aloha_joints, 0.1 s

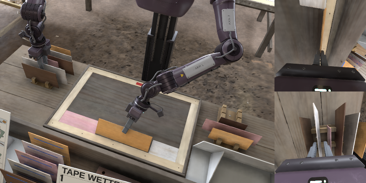R joints 95 73 -126 87 -58 3 15, 423 -474 90, 0 1 -100, -100 1 0, 24. L joints 48 27 -75 77 -28 -34 8, 607 32 53, 54 -27 -80, 83 0 56, 2. Torso joints 859. Base. Camera 1226 204 979, -67 -16 -73, -32 94 9
[0.830, 0.467, -1.310, 1.338, -0.481, -0.596, 0.138, 0.02, 1.654, 1.270, -2.204, 1.526, -1.010, 0.051, 0.268, 0.22, 0.859, 0.000, 0.000, 0.000]

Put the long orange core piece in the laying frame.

[0.832, 0.462, -1.312, 1.332, -0.486, -0.601, 0.137, 0.22, 1.653, 1.268, -2.204, 1.524, -1.010, 0.053, 0.267, 0.00, 0.859, 0.000, 0.000, 0.000]
